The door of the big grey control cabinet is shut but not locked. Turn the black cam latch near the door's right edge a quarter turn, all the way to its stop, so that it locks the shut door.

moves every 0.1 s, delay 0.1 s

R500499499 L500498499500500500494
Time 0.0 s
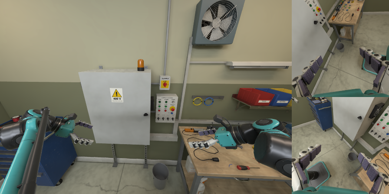C521 R557592342442563552573511567116e529560224 L419600361564567538545507411116e443560252

L504500501503500501500
L510503506507501502488
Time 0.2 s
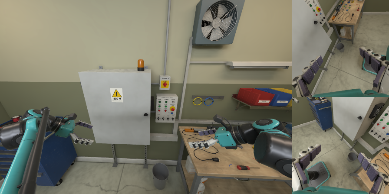C521 R557592342442563552573511567116e529560224 L419600361564567538545507411112e443560252

L519507512512501504500
R501498498 L527510519518502506494
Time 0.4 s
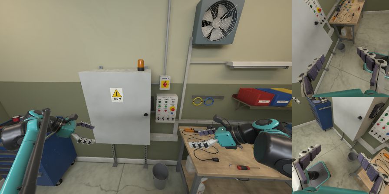C521 R557592342442563552573511567116e529560224 L420600362564566540544511411104e444560251

L532512524522502507500
L535514526524502508494
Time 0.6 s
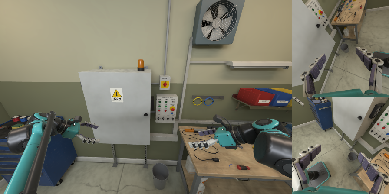C521 R557592342442563552573511567116e529560224 L425602365562564545543521412098e445559249

L536514528525502509500
L537515528525502509494
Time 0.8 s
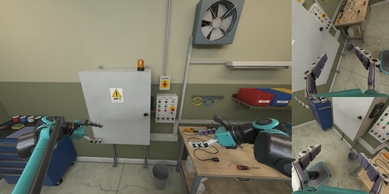C521 R557592342442563552573511567116e529560224 L430605370560560553541534415092e447559246

L538515529525501509500
L538515530525501509494
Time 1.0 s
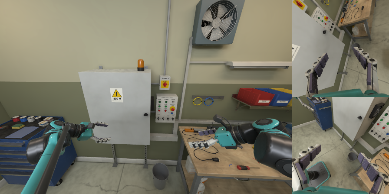C521 R557592342443563552573511567116e529560224 L436607375558555560538547420085e449559244

L539516532525500509500
L540516533525500509495
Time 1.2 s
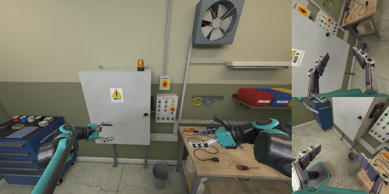C521 R557592342443563552573511567116e529560224 L442610380556549567535559427079e450559242

L541517535525500509500
L542517537524499509493
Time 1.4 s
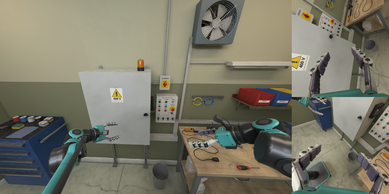C521 R557592342443563552573511567116e529560224 L447612384555544571532567434074e450559242

L544517539524498509500
L546518542524497509495
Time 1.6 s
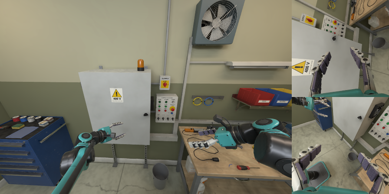C521 R557592342443563552573511567116e529560224 L455616391552534578528579446067e449559244

L547519544524496510500
L548520547523494510494
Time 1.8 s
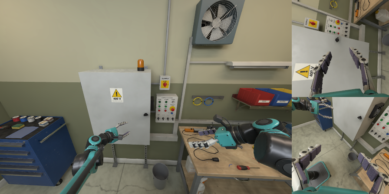C521 R557592342443563552573511567116e529560224 L463619398550526583525587458062e448559249

L548520550521492510500
L547519552519490510494
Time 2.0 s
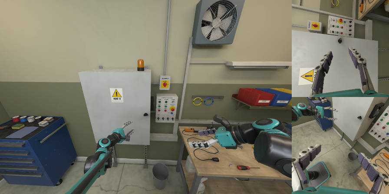C521 R557592342443563552573511567116e529560224 L470622405546517587522593470056e448560257

L545519553517489510500
L543518555515487510500
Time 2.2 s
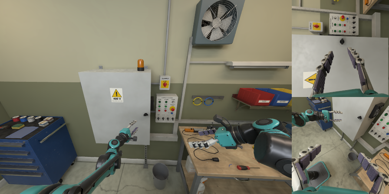C521 R557592342443563552573511567116e529560224 L478625414540510591518597481050e450563267

L540517558512486510500
L537516561509484510500
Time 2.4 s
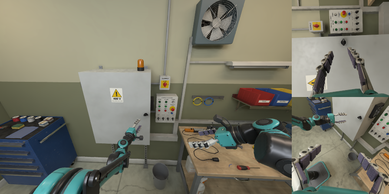C521 R557592342443563552573511567116e529560224 L485628422533504594514599491050e453566277

L531514560506483510500
L524510556504483509500
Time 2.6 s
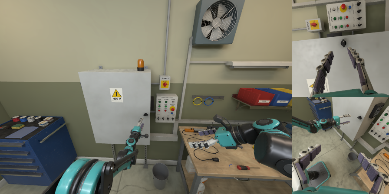C521 R557592342443563552573511567116e528560224 L490631432525501597509600497050e457571286

L516506547503485508500
L508504537501487506500
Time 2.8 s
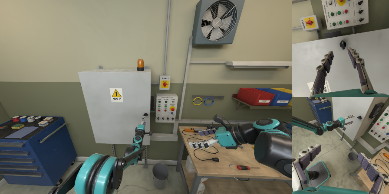C521 R557592342443563552573511567116e528560223 L494633441516500599505600500050e462576293

L504501525500491504500
hold
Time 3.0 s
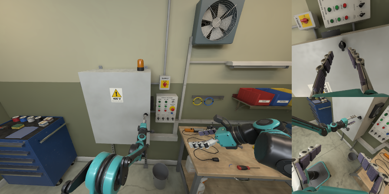C521 R557592342442563552573511567116e528560223 L496634447509499600501600501050e465580297

hold
hold
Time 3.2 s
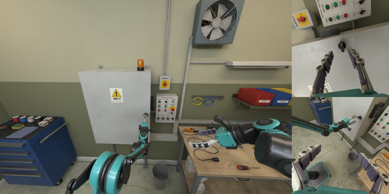C521 R557592342442563552573511567116e528560223 L496634449507500600500600500050e466582299

hold
hold
hold
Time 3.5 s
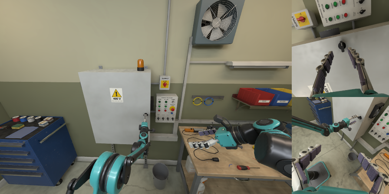C521 R557592342442563552573511567116e528560224 L497634449506500600500600500050e467582299

hold
L498497499
L497496498
hold
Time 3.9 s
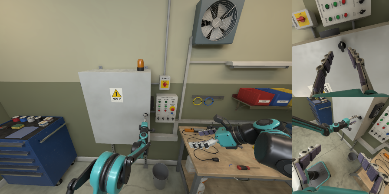C521 R557592342442563552573511567116e528560224 L496634449506500600500600500050e467582300

hold
L499498499
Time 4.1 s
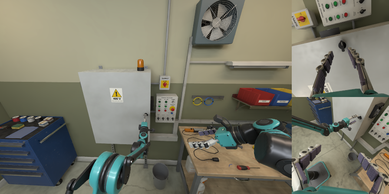C521 R557592342442563552573511567116e528560224 L496633449506500600500600500050e466582299

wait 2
L501501509500500500492
L502503520500500500482
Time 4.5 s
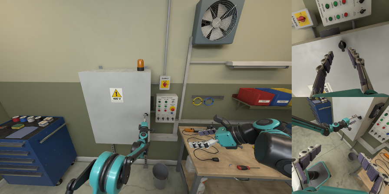C521 R557592342442563552573511567116e528560224 L496633449506500600500600500050e466582299

L503505531
L503505535500500500482
